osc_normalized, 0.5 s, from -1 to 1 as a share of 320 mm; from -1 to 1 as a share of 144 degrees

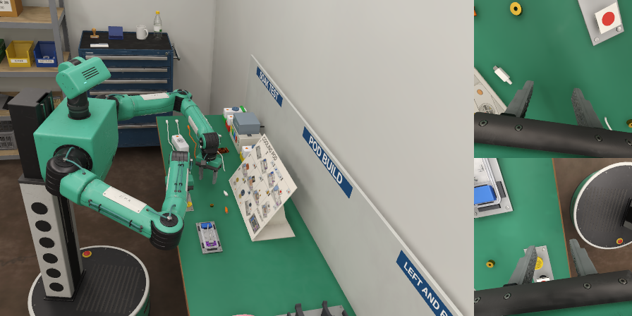R 435 -26 86, 0 -1 -100, -97 -25 1, 50. L 544 182 63, 1 -1 -100, -93 38 -1, 58. Base. Camera 588 -1340 1167, 5 84 -54, 100 1 10

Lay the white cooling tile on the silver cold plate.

[0.051, 0.329, -0.041, 0.000, 0.000, 0.000, 0.10, 0.046, 0.457, -0.006, -0.001, 0.002, -0.115, -0.11, 0.000, 0.000, 0.000]
